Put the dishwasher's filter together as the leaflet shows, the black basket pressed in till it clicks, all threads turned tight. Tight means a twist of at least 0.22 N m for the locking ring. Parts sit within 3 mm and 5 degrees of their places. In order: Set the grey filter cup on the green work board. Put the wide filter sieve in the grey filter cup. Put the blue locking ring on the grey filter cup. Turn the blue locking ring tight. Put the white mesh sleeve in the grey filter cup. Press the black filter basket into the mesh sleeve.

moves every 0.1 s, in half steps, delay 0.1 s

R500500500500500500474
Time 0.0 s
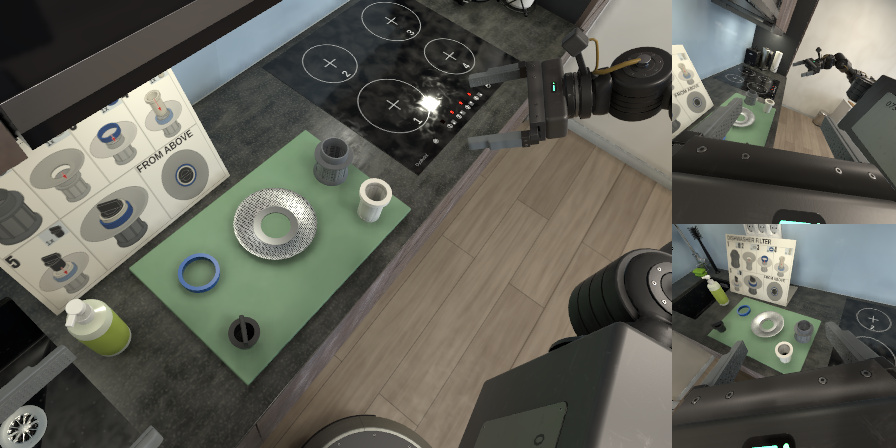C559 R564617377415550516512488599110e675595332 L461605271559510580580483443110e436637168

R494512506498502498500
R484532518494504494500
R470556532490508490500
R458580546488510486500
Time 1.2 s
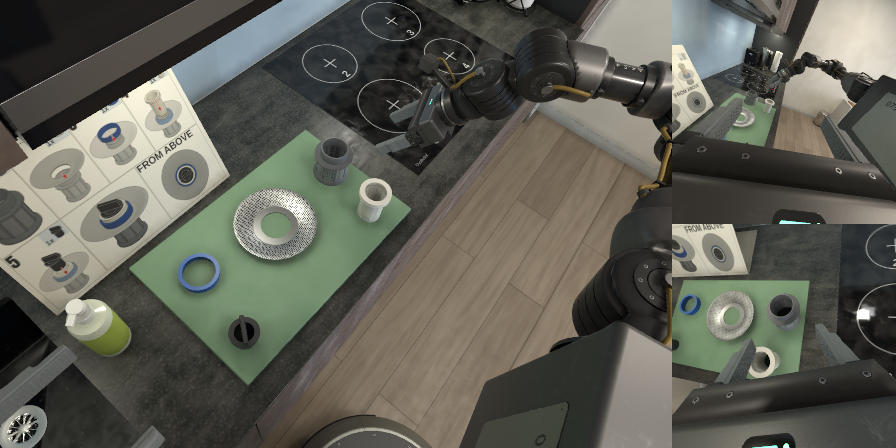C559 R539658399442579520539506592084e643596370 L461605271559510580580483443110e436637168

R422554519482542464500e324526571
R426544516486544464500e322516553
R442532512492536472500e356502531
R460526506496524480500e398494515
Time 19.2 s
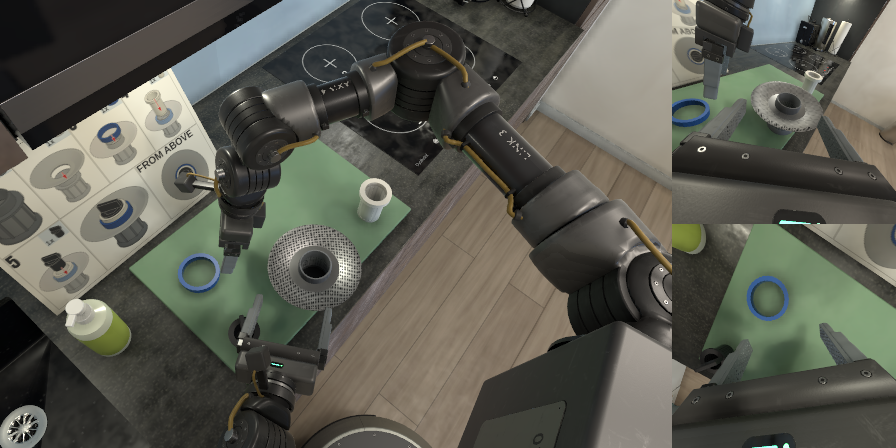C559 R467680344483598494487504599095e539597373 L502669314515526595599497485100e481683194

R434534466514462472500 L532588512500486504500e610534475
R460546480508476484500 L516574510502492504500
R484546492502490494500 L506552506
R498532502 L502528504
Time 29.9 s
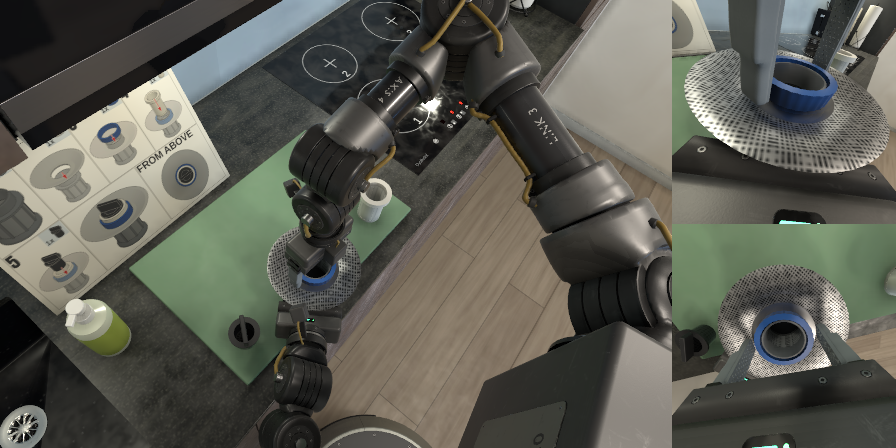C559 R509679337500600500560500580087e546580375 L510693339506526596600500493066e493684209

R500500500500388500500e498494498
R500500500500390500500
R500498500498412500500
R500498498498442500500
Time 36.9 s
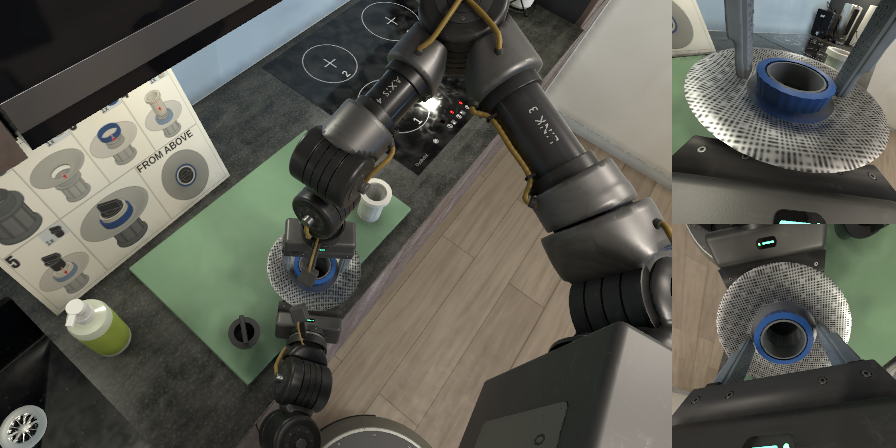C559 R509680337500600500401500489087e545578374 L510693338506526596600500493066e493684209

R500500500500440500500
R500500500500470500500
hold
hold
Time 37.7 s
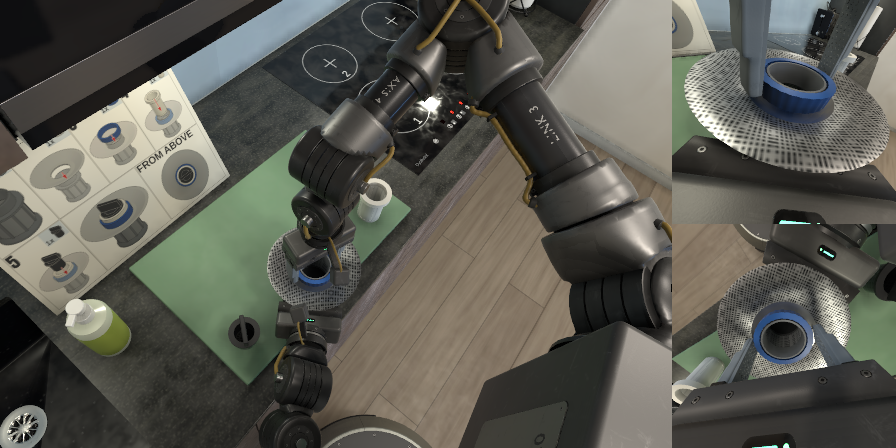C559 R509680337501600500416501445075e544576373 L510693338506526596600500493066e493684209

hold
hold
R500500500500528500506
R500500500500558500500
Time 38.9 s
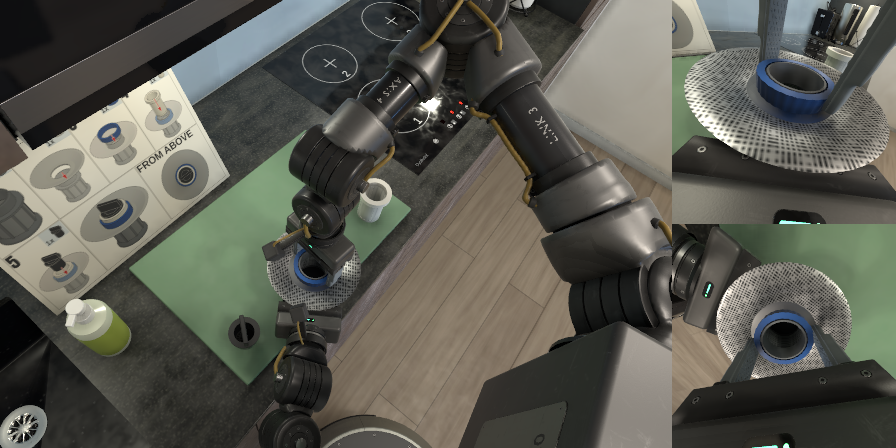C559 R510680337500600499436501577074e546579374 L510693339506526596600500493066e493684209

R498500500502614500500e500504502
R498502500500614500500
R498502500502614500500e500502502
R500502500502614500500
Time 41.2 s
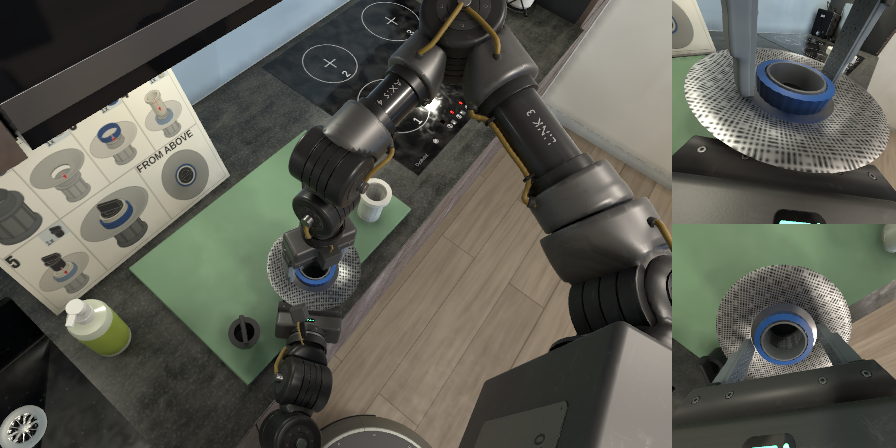C559 R509681337500600500588500547088e546582375 L510693338506526596600500494066e493684209

R502468500
R508454510502500500500
R520454528504500502500
R536466550506500504500
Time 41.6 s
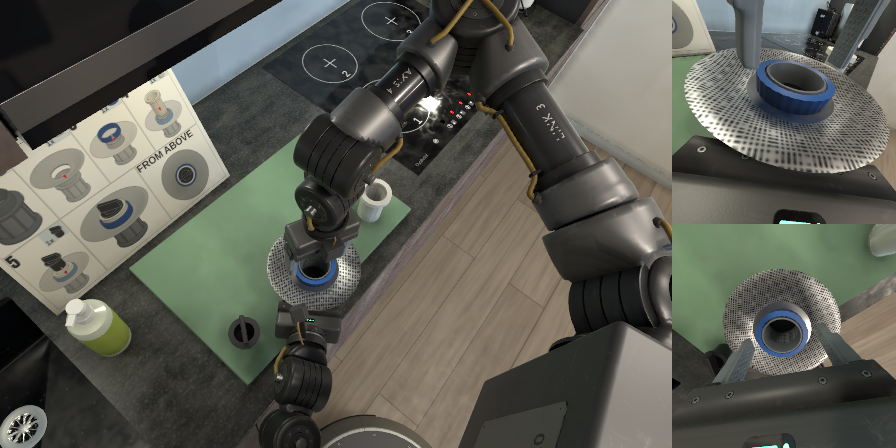C559 R511673339499600501588500547088e551577377 L510693338506526596600500493066e493684209

R550484570508500504500e580486527
R559496584512500506500
R561498590514500506500
R563498592514500506500
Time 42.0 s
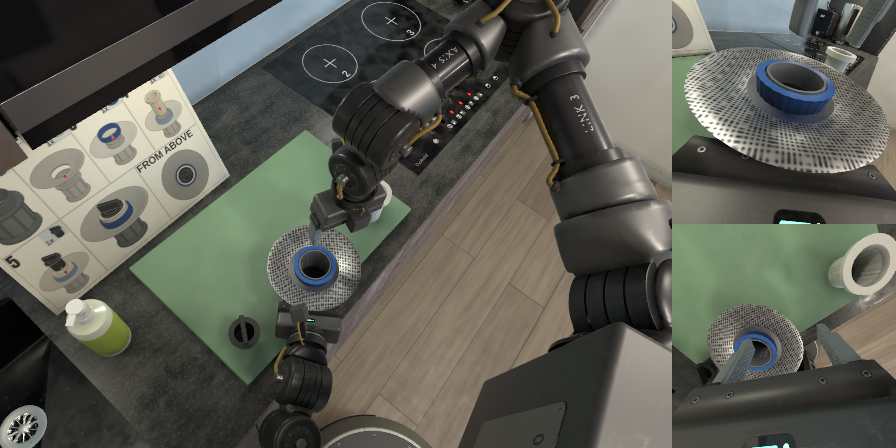C559 R522671356495600509588500547088e569577382 L510693338506526596600500493066e493685209

R563496590514500506500
R561496584514500508500e606516511
R555494578514500506500
R546496560512500506500
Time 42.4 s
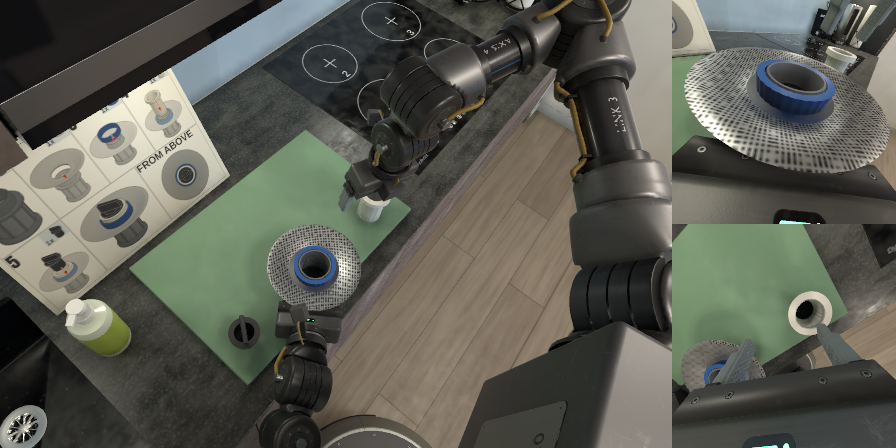C559 R533670371490598516588501547088e587579385 L510693339506526596600500493066e493685209

R534502534508502504500
R520506512
R506502502502500500500
R500500498
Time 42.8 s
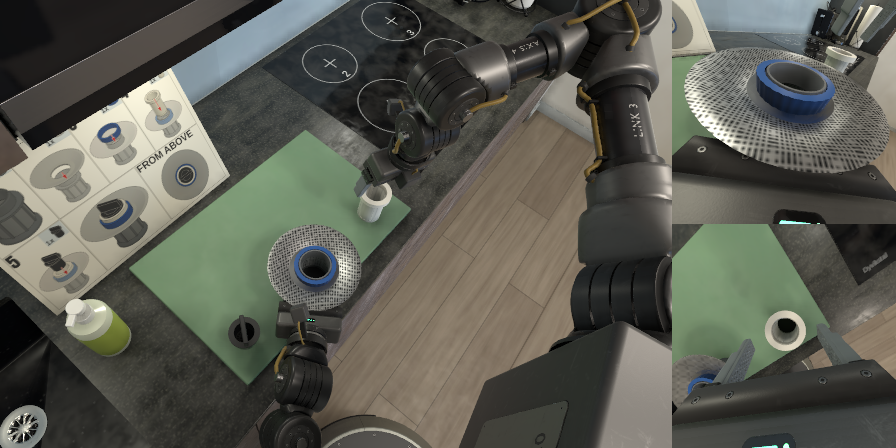C559 R539671378488597521588501547088e599583385 L510693339506526596600500493066e493684209

hold
hold
R500512504
R498526510
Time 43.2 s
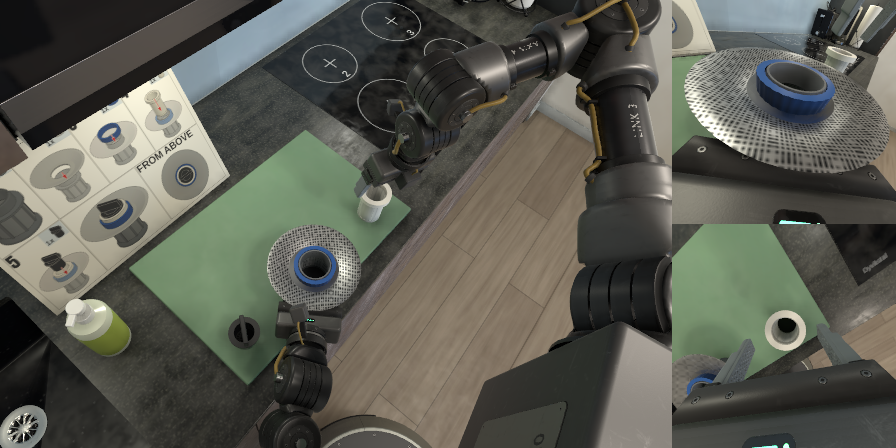C559 R539671378488597521588501547088e599583385 L510693338506526596600500493066e493684209

R496532510
R496530506
R498526500
R500520500
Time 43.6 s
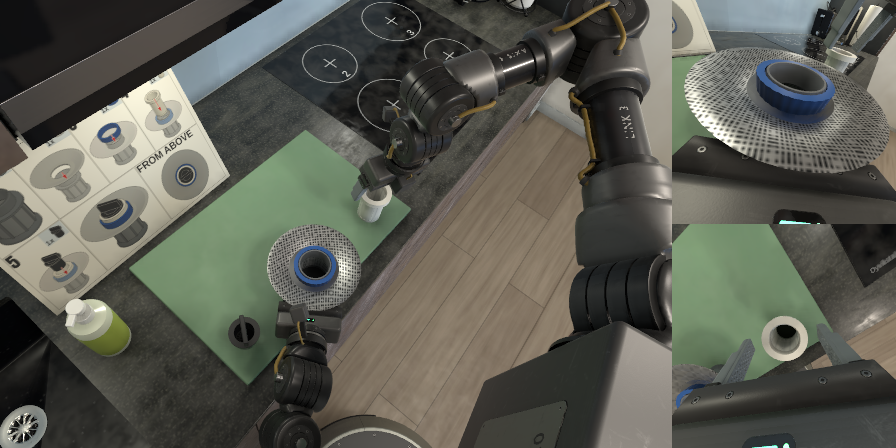C559 R539677380488597521588500547088e598586386 L510693339506526596600500493066e493684209

R500512498
hold
R500500498
R500498500502500500473
hold
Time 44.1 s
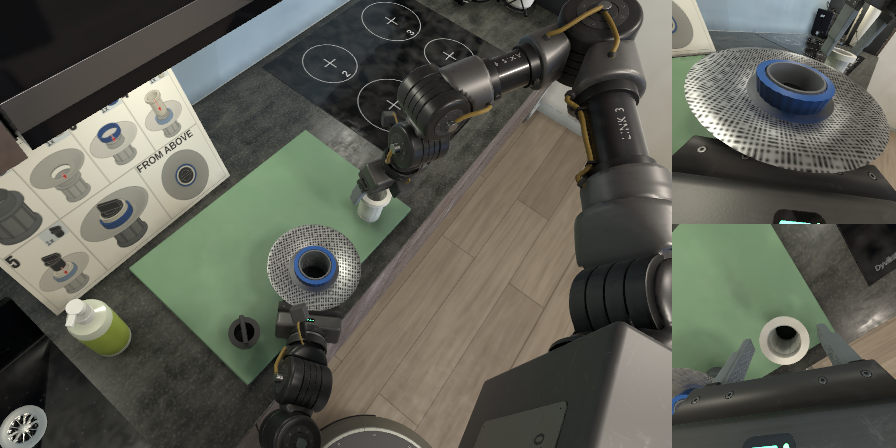C559 R539679379488597521588500547088e598587386 L510693339506526596600500493066e493684209

R500500500500500500500
hold
hold
hold
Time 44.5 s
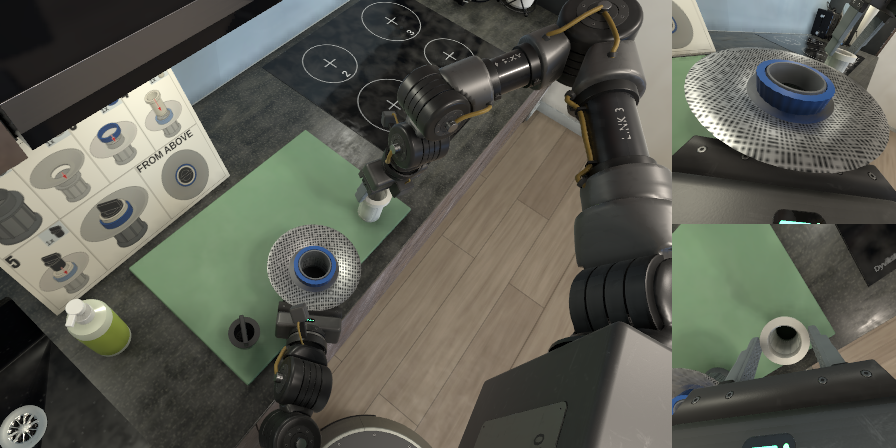C559 R539679380488597522588500547065e598587386 L510693338506526596600500493066e493684209

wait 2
R492484488500494500500
R482466474500486498500
R470444458498476498500e470460496
R462432448498472498500e464450494
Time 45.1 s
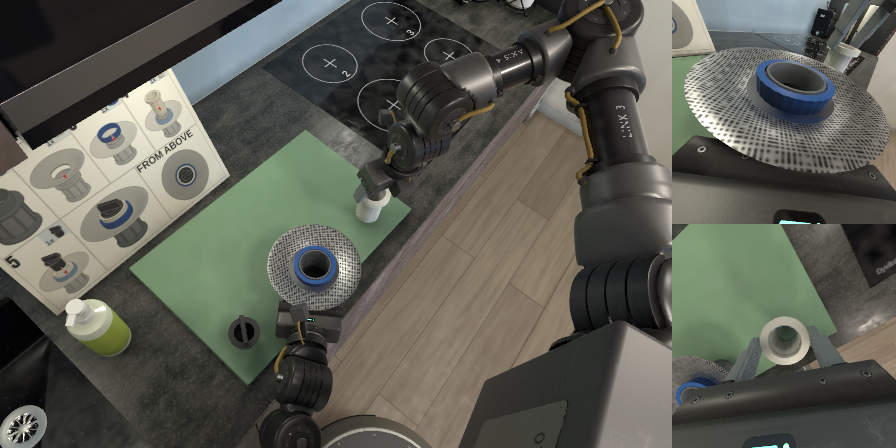C559 R537675376487597521585500553065e596586386 L510693339506526596600500493066e493684209

R458422442498468498500e460444490
R458422440498466498500e458442486
R454428436498464500500
R448438430498460500500
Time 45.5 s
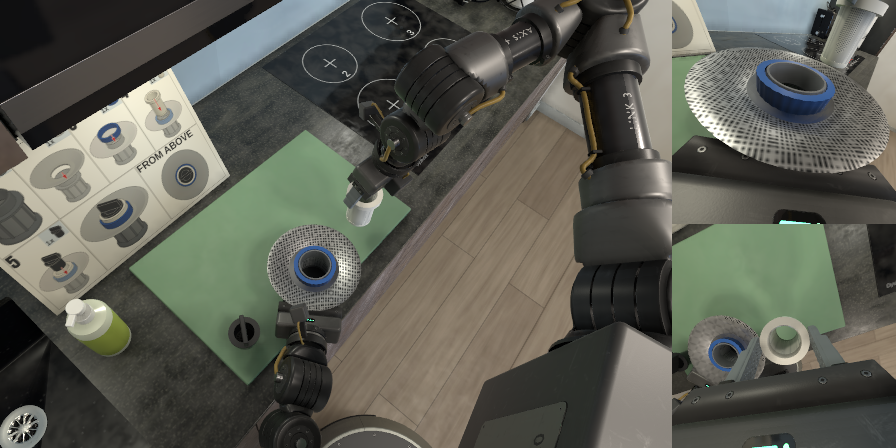C559 R527658363483597516568500573065e586572383 L510693339506526596600500493066e493684209

R445460422500456500500
R439482416500452500500
R439504416500452502500e416482479
R444514424500456502500
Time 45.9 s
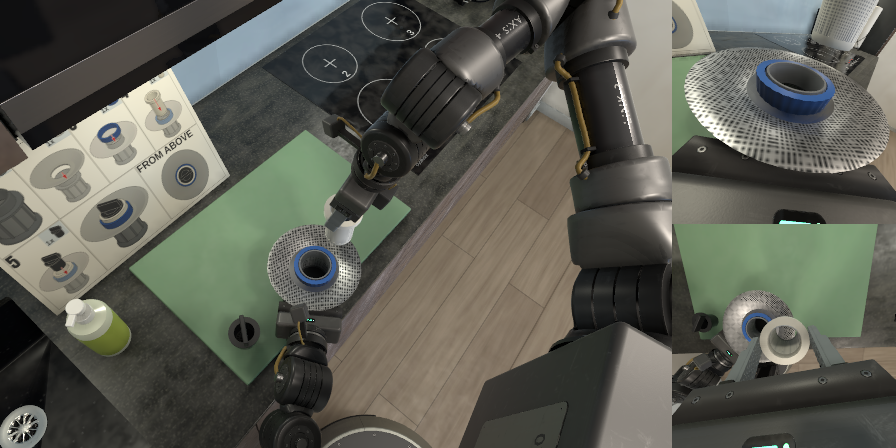C559 R515653346479597510541500591065e570565379 L510693338506526596600500493066e493684209

R458516442500466504500
R472512460500478502500
R486506480500488502500
hold
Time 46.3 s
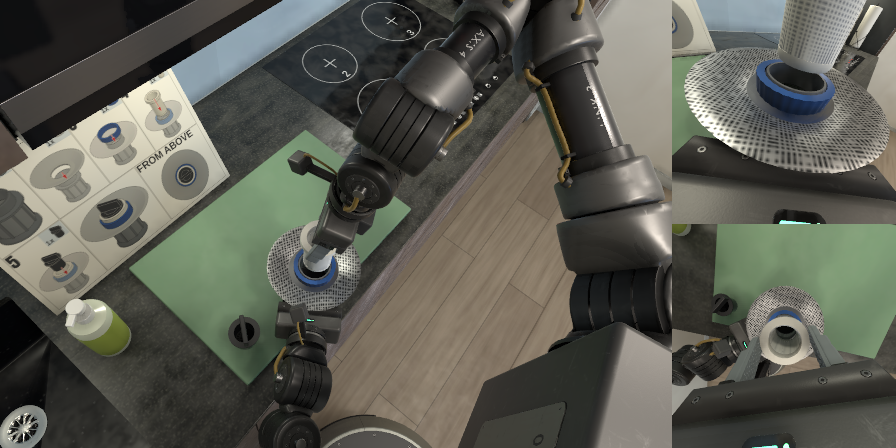C559 R509655337477597506525500597065e561565377 L510693338506526596600500493066e493684209

hold
R502498500
hold
R500506500
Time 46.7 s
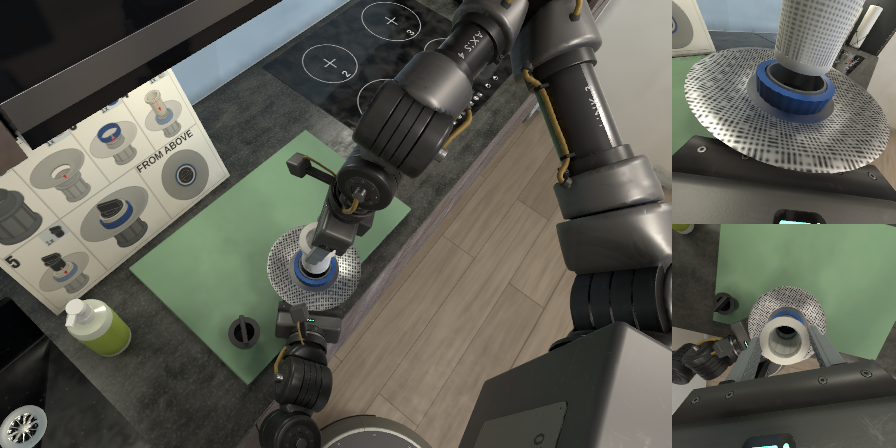C559 R509655337476597506524500597065e560566376 L510693338506526596600500493066e493684209

R500518500
R500528500
R500534498
R500540498
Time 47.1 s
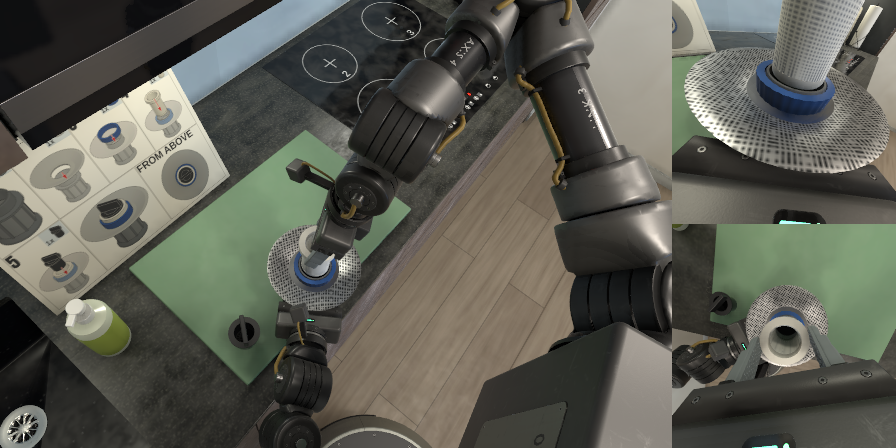C559 R508660337476597506524500597065e558569377 L510693338506526596600500493066e493684209

R502548498
R500556500e484540506
R500558500e486542506
R500552500e488540506
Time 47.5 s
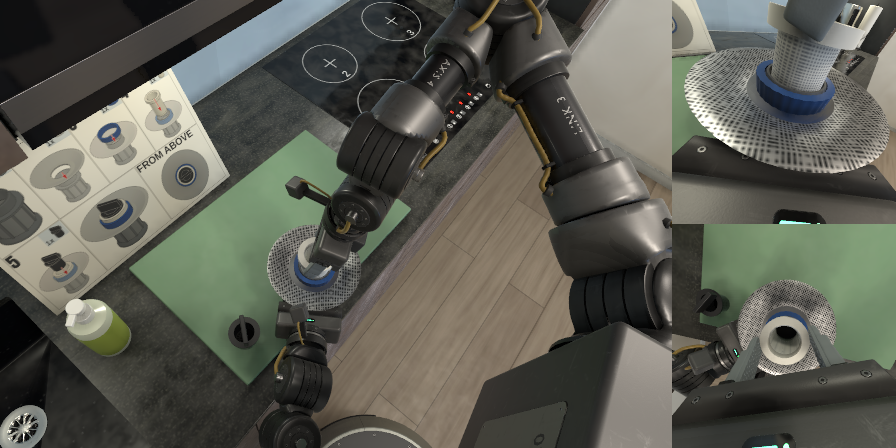C559 R508671337476597506524500597065e555577378 L510693338506526596600500493066e493684209

R500538498e494528506
R500520500500500500520
R502508500
hold
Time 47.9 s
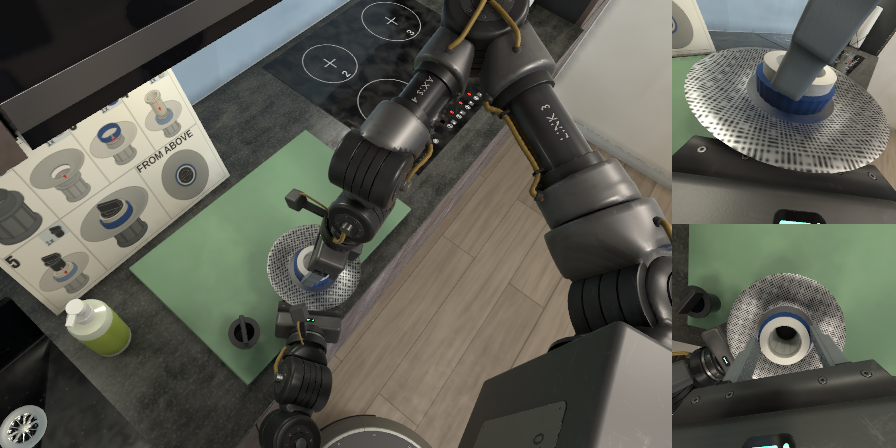C559 R509677337476597506524500597078e554581379 L510693339506526596600500493066e493684209

hold
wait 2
R502480500 L500498500500500500534
R504458502500502502500 L500498496
R498448520500504502500 L500492476
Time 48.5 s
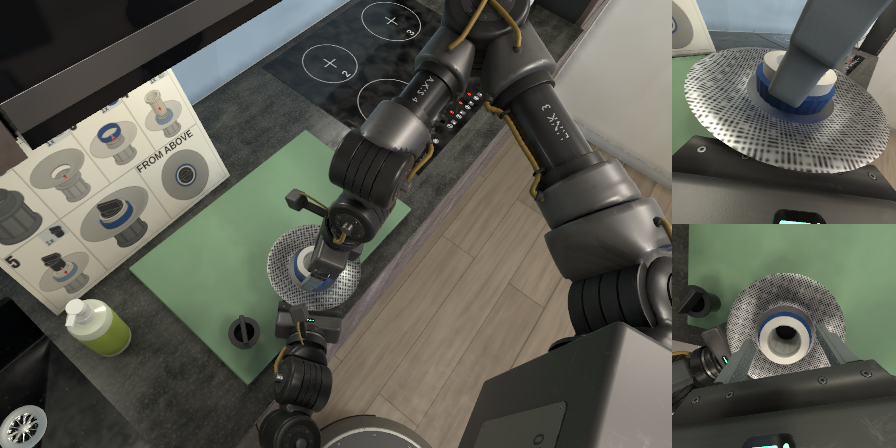C559 R509676337477597506524500597085e554581379 L510693339506526596600500493067e493685209

R492456542502506504500 L498488450
R480472570504510506500 L495480420
R473490588504514508500 L493474400500500500460
R467498602504516508500e550512516 L485470390496500496460
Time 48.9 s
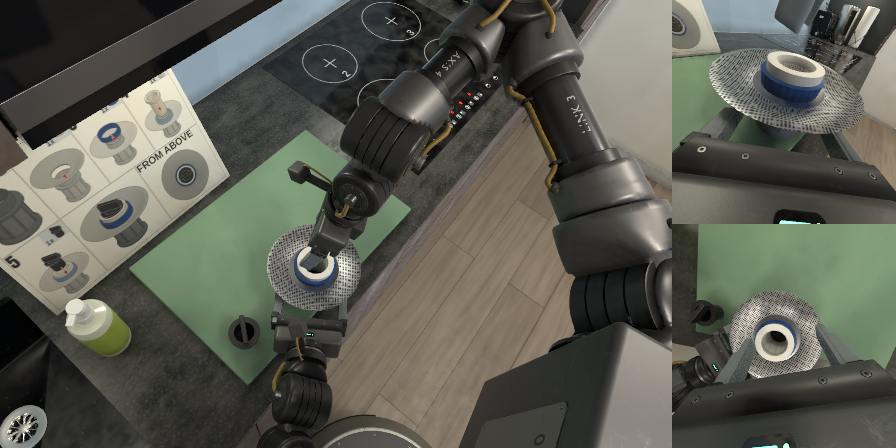C559 R507667345474596508528499596085e562576380 L509690329506526596600500494100e491686201

R465500604504514508500 L479468390490502492460
R467498602504514510500 L467466394484504484500
R469500594504514510500 L457466398476506480500
R476500574504510508500 L451466400472506476500
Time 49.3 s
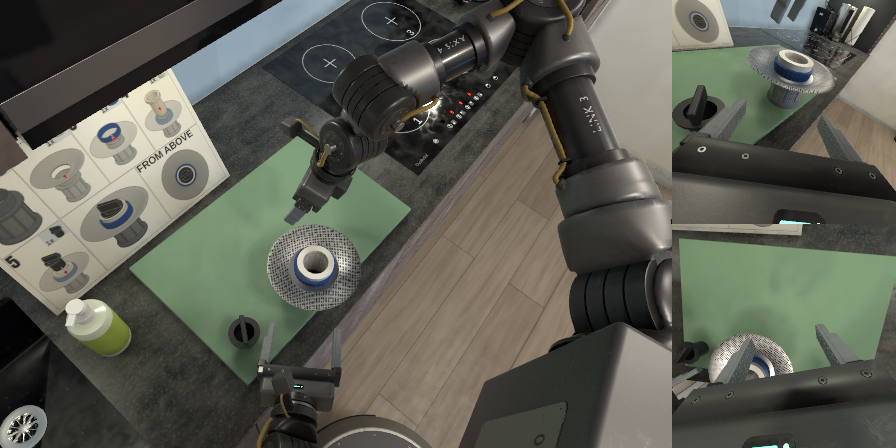C559 R500667366469594513538499593085e572579383 L505684307509531595600494493100e481684182

R484500548504506504500 L449466402470506476500
R492500524502504502500 L445466402466504476460
L445468410460500480466
R500498500 L450478452456490494500
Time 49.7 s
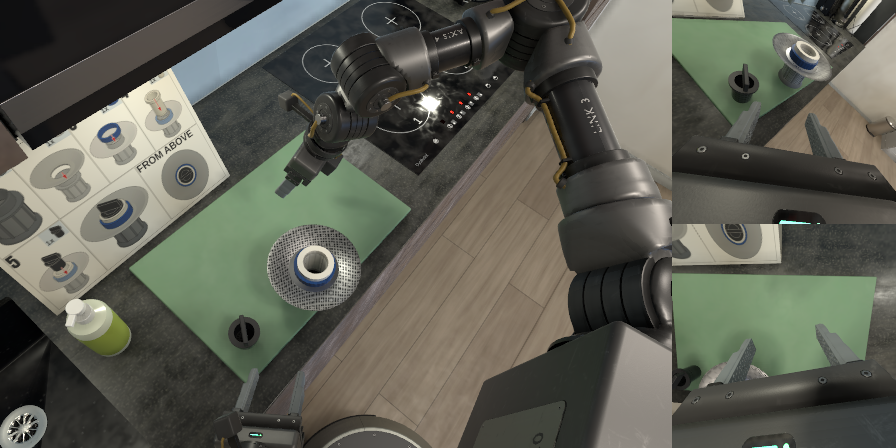C559 R497667377467593516543499590085e574581384 L495676287518547586597476493060e454665172

L460490504456482508500
L472500552462476520500
L477504580466474528500e477358722
L479508594474476530500e505348710
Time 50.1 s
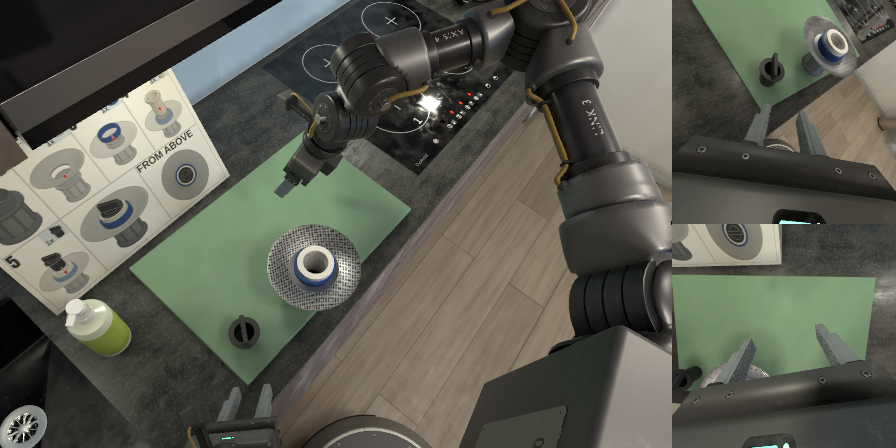C559 R497666377467593517543499590085e574581384 L487674284508569572597478510036e437639193

L475510594478480528500e531354678
L476514574486486520500e535404616
L480510552492492512500e530450566
L488506524
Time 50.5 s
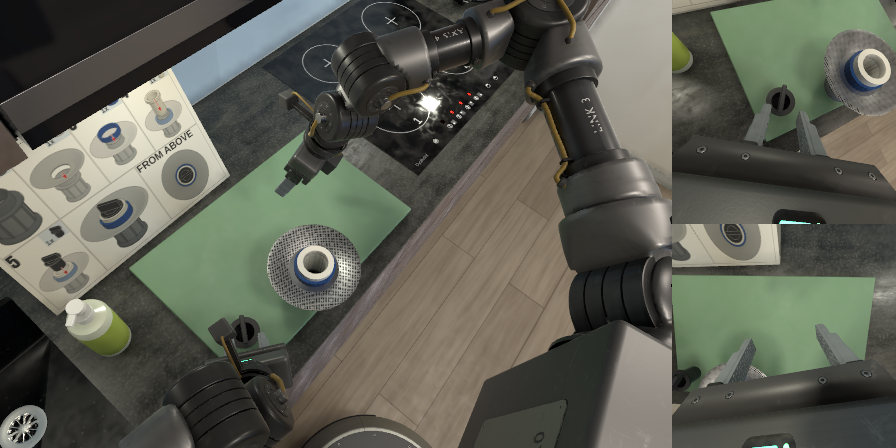C559 R497667378467593517543499590085e574581384 L483676302486579560597498526036e440613228

hold
L500500500
hold
hold
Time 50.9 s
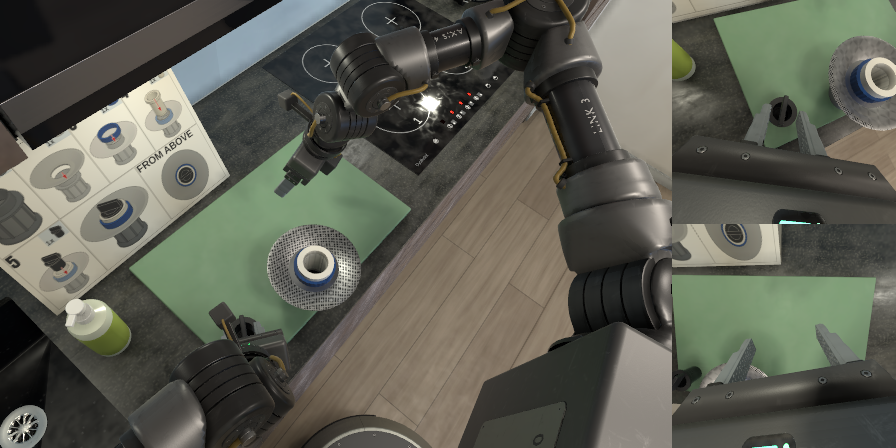C559 R496666377467593517543499590085e574581384 L481677305484579559596500527036e442612231

hold
L496512510
L494522518500502500500
L494530520
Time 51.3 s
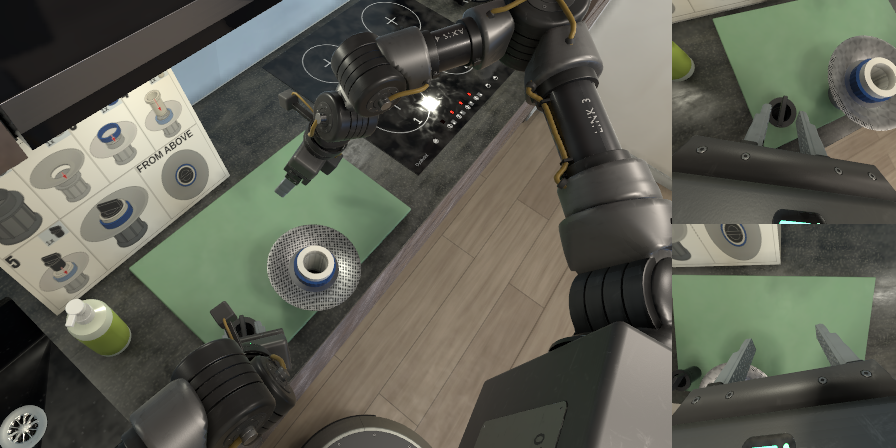C559 R497666377467593517543499590085e574581384 L481679307484579559596500527036e442614231

L496530514500502500500
L498528506
L500524500
L500514500
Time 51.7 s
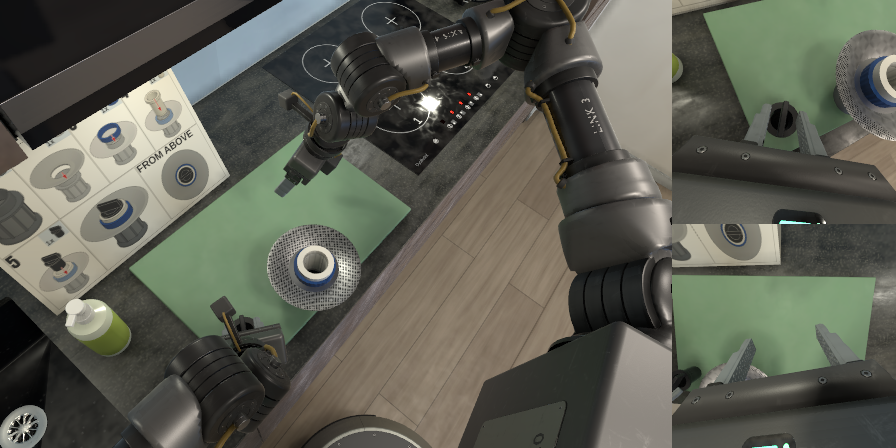C559 R497667377467593517543499590085e574581384 L480684309484579559597500526036e443618230

hold
hold
L500500498500500500464
hold
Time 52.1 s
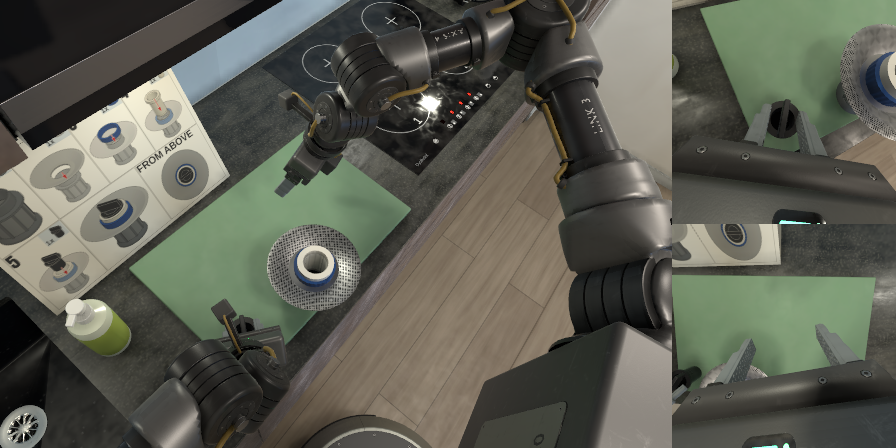C559 R497666377467593517543499590085e574581384 L480686309484579559597500526036e443620229

hold
hold
hold
hold
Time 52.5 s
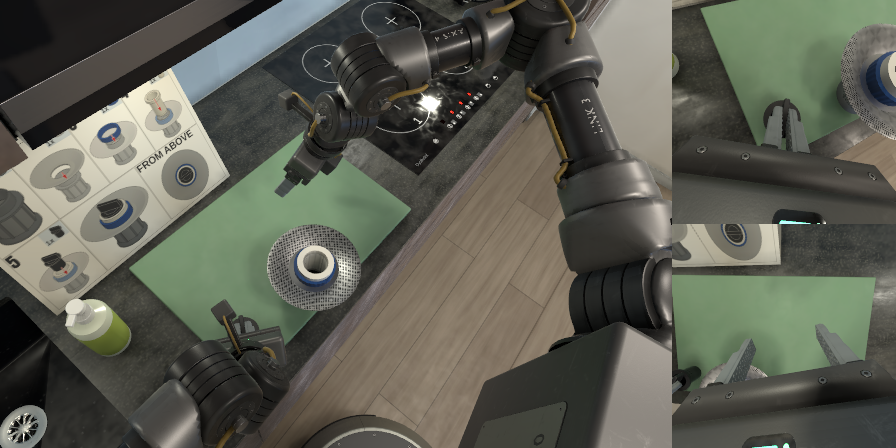C559 R497666377467593517543499590085e574581384 L480686309484579559597500526007e443620229

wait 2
L508476506500504500500
L516452514498510500500
L526424524496514500500
L532406532496518500500
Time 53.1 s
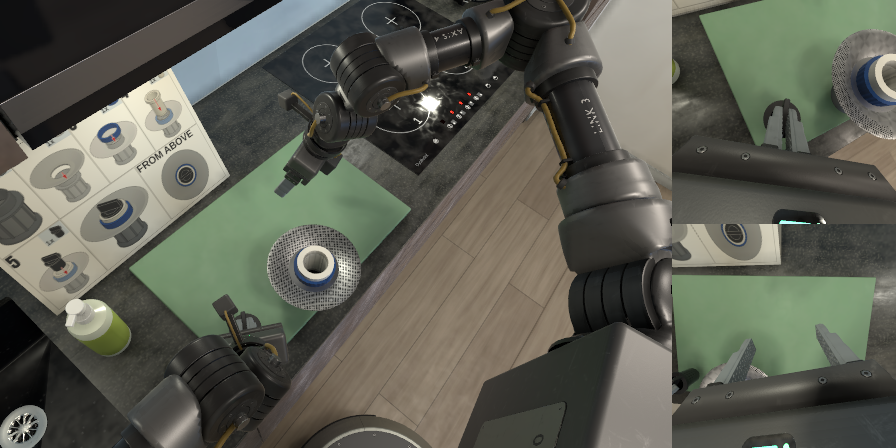C559 R497666377467593517543499590085e574581384 L481681310486579559597500523007e443616231

L538396538498522500500
L544400542498526500500
L560424556498536500500
L574458568498544500500
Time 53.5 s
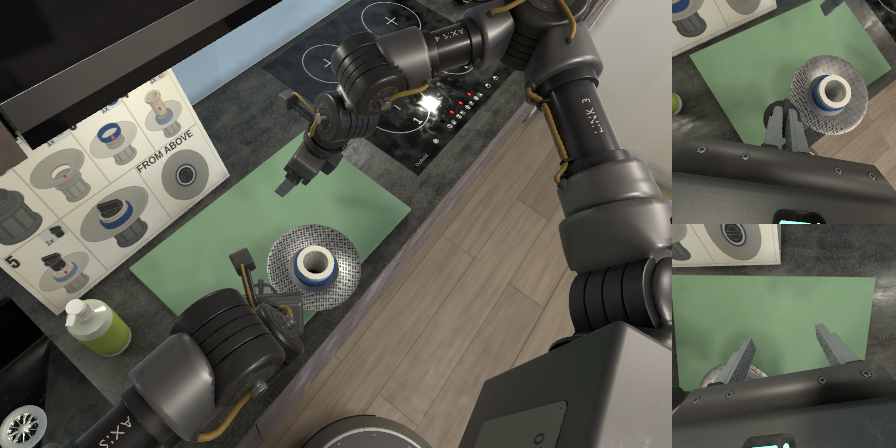C559 R497666377467593517543499590085e574581384 L490659319497581559600501505007e447599240

L581490579502548498500
L578512577504546498500
L562518560506538498500
L542514538506526498500
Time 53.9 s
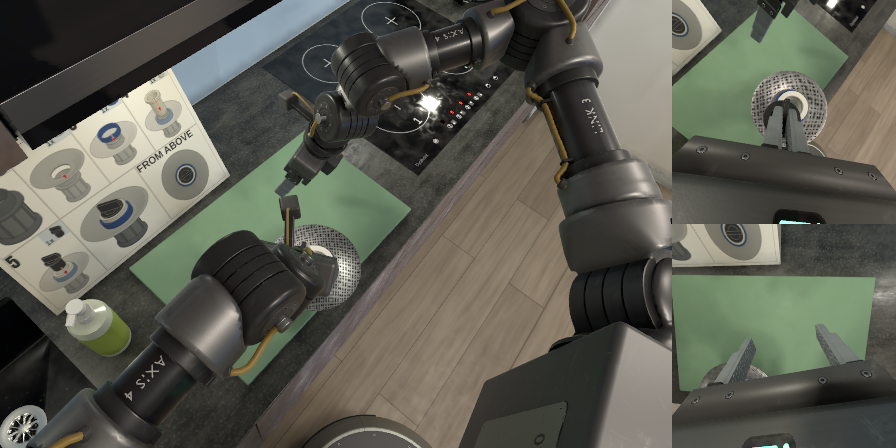C559 R497667377467593517543499590085e574581384 L506658335516581557596500473007e456601249

L520506518
L506502504502504500500
hold
hold
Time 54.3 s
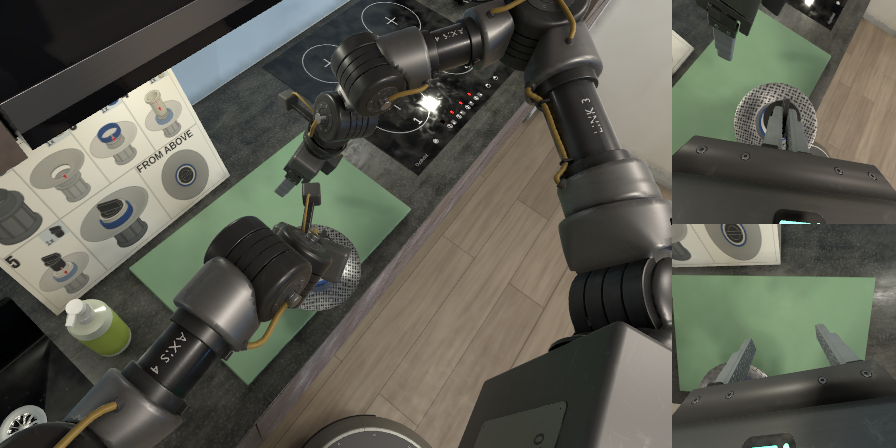C559 R497666377467593517543499590085e574581384 L510659338522579557593500465007e457603251

hold
L500514500
L500526498
L500534498
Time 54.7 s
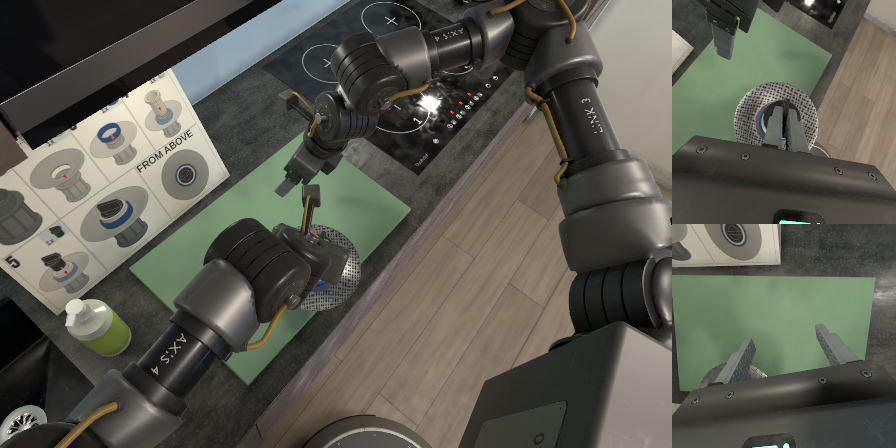C559 R497666377467593517543499590085e574581384 L510661338522579557593500464007e457603250

L498536498
L500542500
L500544500
L500538498
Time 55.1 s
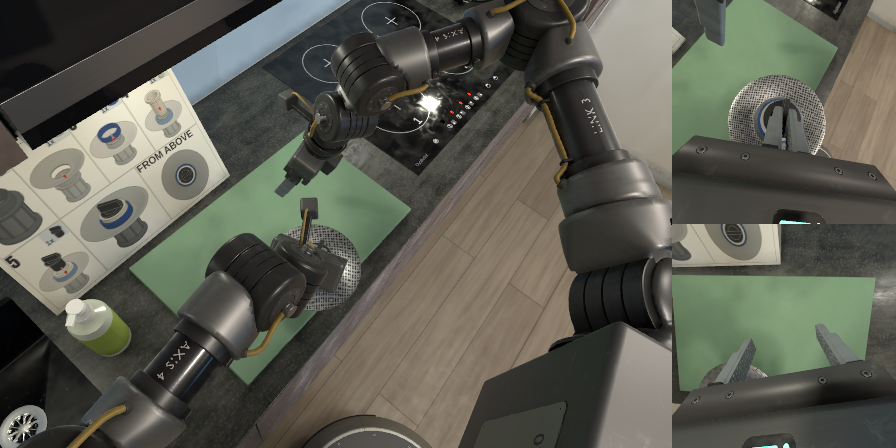C559 R497666377467593517543499590085e574581384 L510669338522579557593500464007e458609250

L500528498
L500522498
L500528498
L500528500
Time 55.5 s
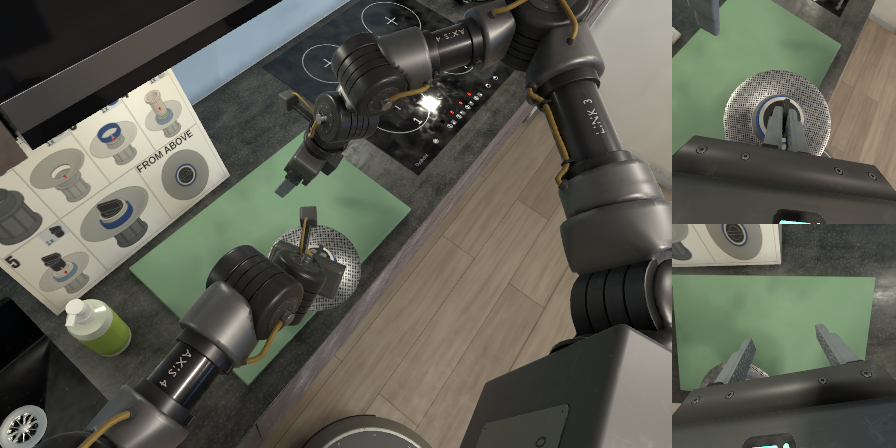C559 R497666377467593517543499590085e574581384 L510672338522578558594500465007e457612249

L500526500
L500516500
L500508500
L500500500
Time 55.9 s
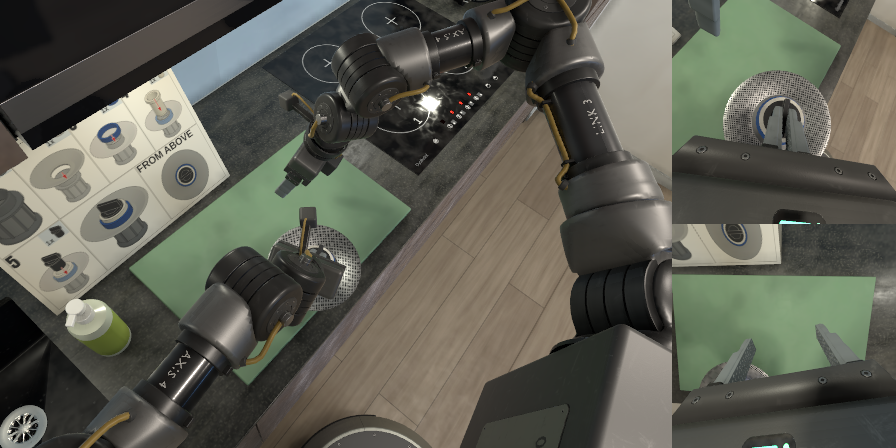C559 R497667377467593517543499590085e574581384 L510672338522578558594500465007e457613249

L500492498
hold
hold
hold
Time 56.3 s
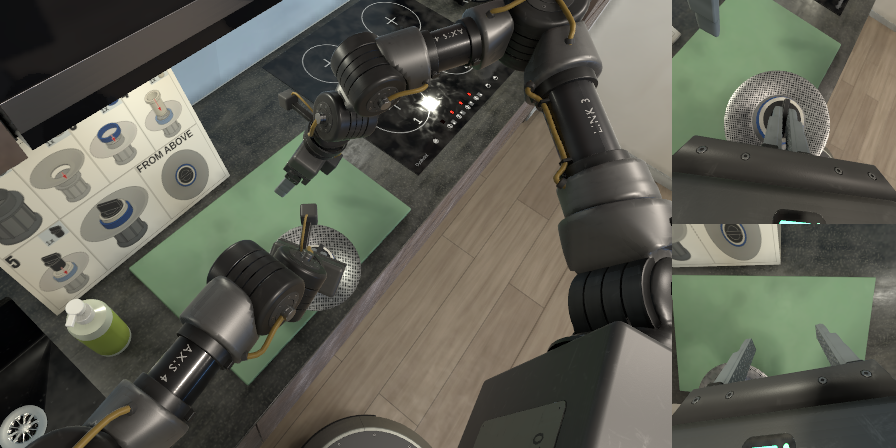C559 R497667377467593517543499590085e574581384 L510672338521579557593500464007e458611250

L500498500
hold
L500500500
L500504500
L500506498500500500529
hold
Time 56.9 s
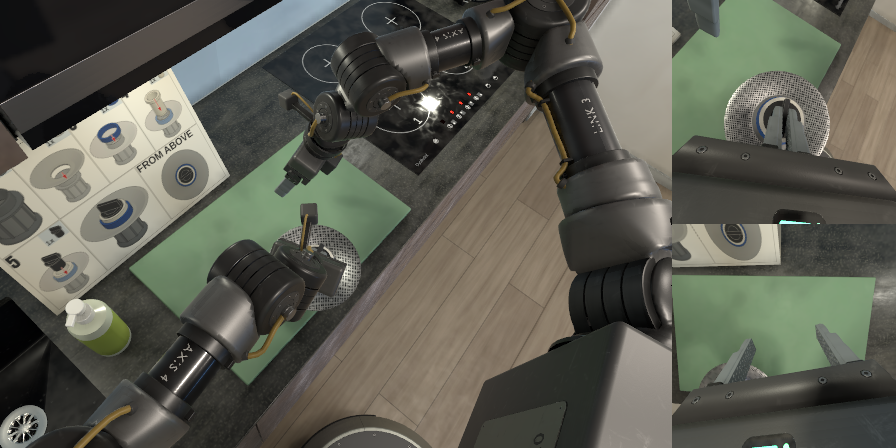C559 R497666377467593517543499590085e574581384 L510672338521579557593500464007e458612250

hold
hold
L500500500
hold
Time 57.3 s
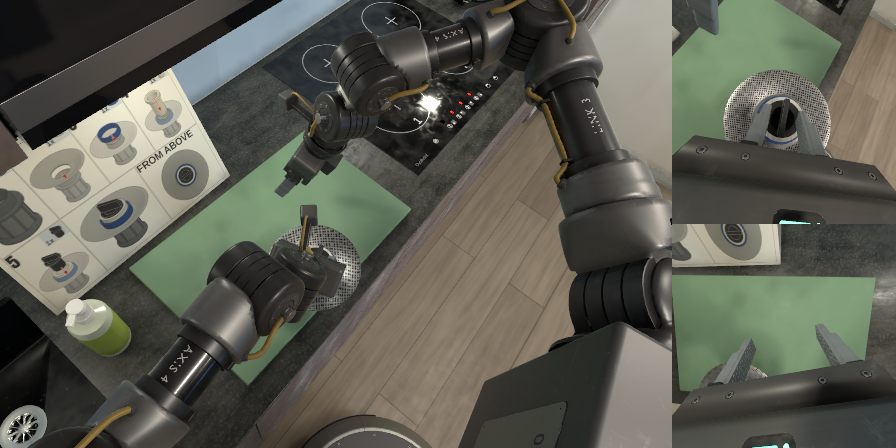C559 R497666377467593517543499590085e574581384 L510672338521579557593500465036e458612250

L498492496
L496478488
L492458478
L490438470
L486430466
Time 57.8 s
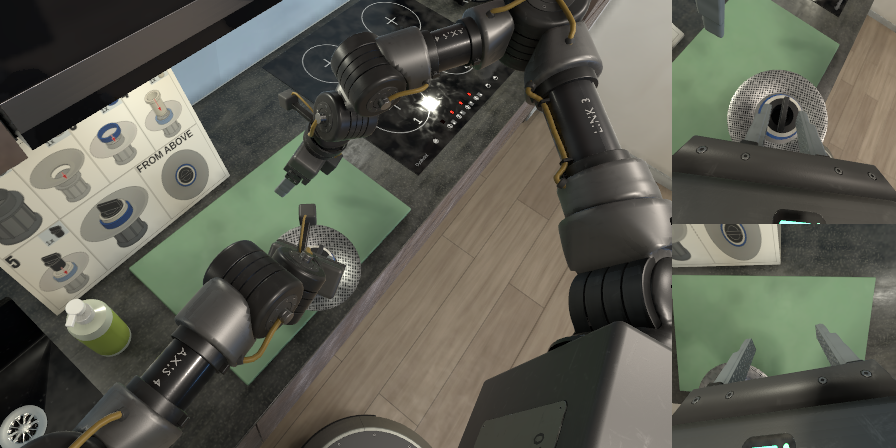C559 R497667377467593517543499590085e574581384 L510668336521579557594500465036e456609248

L488428468
L490440474
L494456482
L496476490
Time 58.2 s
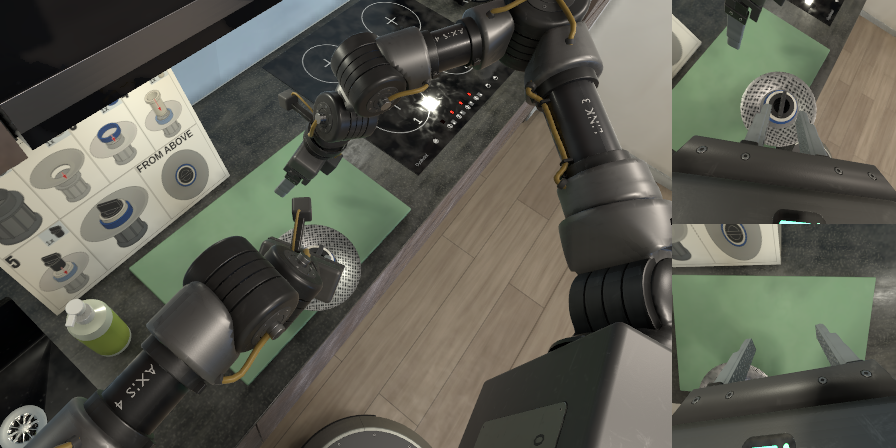C559 R497666377467593517543499590085e574581384 L507654329521579557594500465036e451599245

L498488496
hold
L500500498
hold
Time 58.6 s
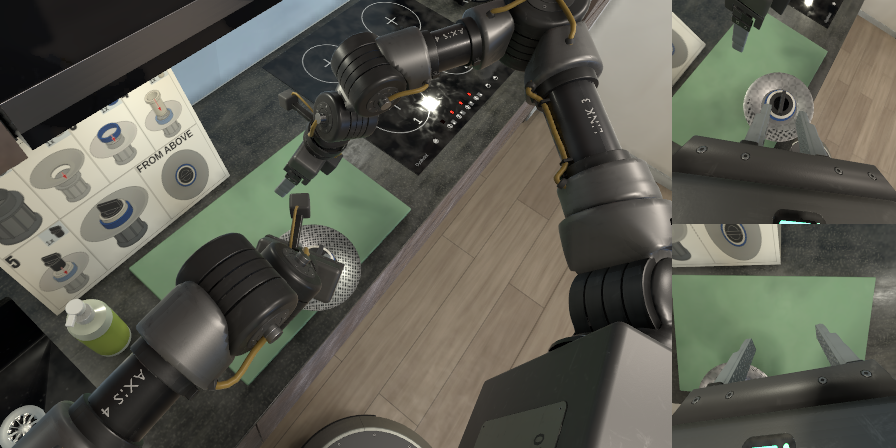C559 R497666377467593517543499590085e574581384 L506651328521579557594500465036e450597244

hold
hold
hold
hold
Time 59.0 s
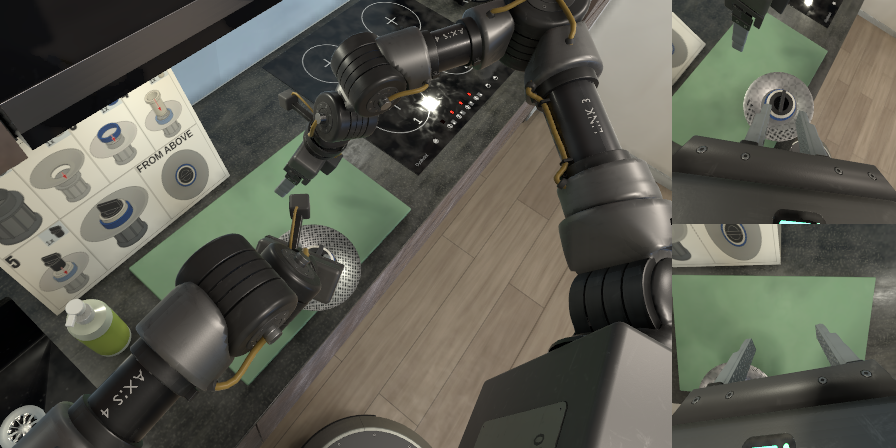C559 R497666377467593517543499590085e574581384 L506651328521579557593500465036e450597244

hold
hold
hold
hold
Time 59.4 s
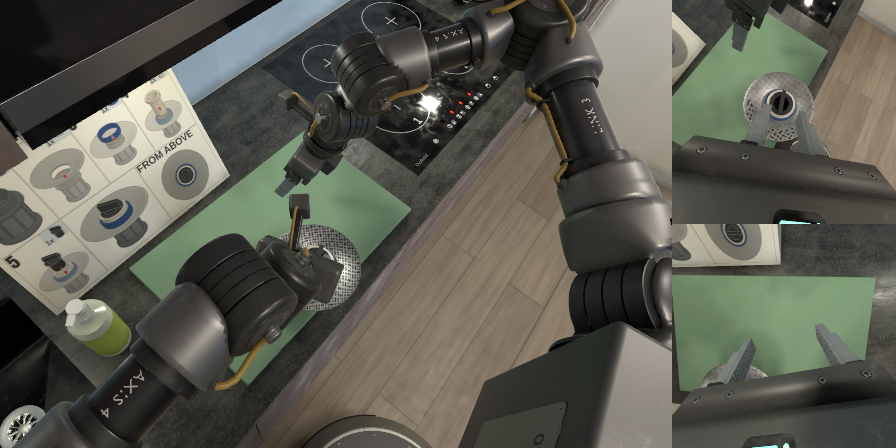C559 R497666377467593517543499590085e574581384 L506651328521579557593500465036e450597244

done
